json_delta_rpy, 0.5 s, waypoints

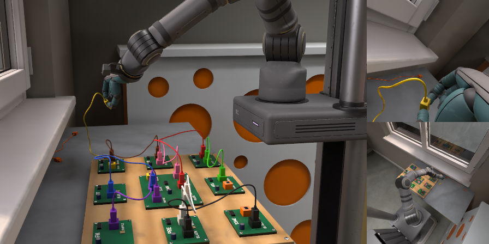R 548 37 944, 23 -17 -96, 31 -92 24, 3, tips 15 27 90, 15 49 92, 6 38 53. Base. Camera 537 1092 1133, -17 -96 -22, -98 17 -1

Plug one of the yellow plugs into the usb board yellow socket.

{"arm": {"position": {"x": 8.0, "y": 122.9, "z": -28.0}, "rotation": {"roll": 14.6, "pitch": -22.0, "yaw": -13.8}, "grip": 0.00, "thumb": {"thumb_x": 0.8, "thumb_y": 4.2, "thumb_z": -2.1}, "index": {"index_x": 1.0, "index_y": -3.6, "index_z": -1.6}}}
